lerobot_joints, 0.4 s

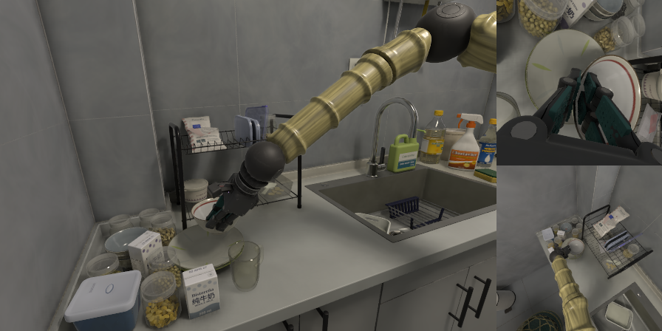R joints 115 18 44 88 74 38 39, 962 -45 130, 61 5 -79, 57 -72 39, 8. Torso joints 705. Camera 572 384 469, 52 -79 -31, -84 -54 -4
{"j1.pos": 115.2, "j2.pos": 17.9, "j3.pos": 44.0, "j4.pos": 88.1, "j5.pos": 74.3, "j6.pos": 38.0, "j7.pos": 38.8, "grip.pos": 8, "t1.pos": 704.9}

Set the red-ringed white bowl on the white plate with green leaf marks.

{"j1.pos": 113.2, "j2.pos": 12.8, "j3.pos": 45.3, "j4.pos": 82.7, "j5.pos": 76.0, "j6.pos": 40.9, "j7.pos": 41.5, "grip.pos": 0, "t1.pos": 705.0}
